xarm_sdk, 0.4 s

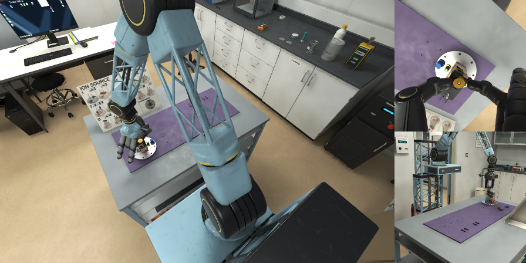R 611 92 124, 0 0 -100, -48 88 0, 28, tips 0 -27 158, 30 117 164, 0 24 160, -30 123 159. Base. Camera 1 160 913, 49 -36 -80, -59 -81 0
arm.set_servo_cartesian([610.7, 92.1, 124.4, -179.8, -0.1, -151.6])
arm.set_gripper_position(155)
arm.move_thumb(0.0, -26.9, 157.5)
arm.move_index(30.3, 117.2, 163.6)
arm.move_middle(0.0, 24.2, 159.6)
arm.move_ring(-30.3, 122.7, 158.6)
base.move(0.0, 0.0, 0.0)

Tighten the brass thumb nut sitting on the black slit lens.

arm.set_servo_cartesian([609.8, 91.5, 124.4, -180.0, -0.4, -113.9])
arm.set_gripper_position(112)
arm.move_thumb(0.0, -22.4, 157.5)
arm.move_index(30.3, 124.3, 156.5)
arm.move_middle(0.0, 20.2, 159.6)
arm.move_ring(-30.3, 124.8, 156.8)
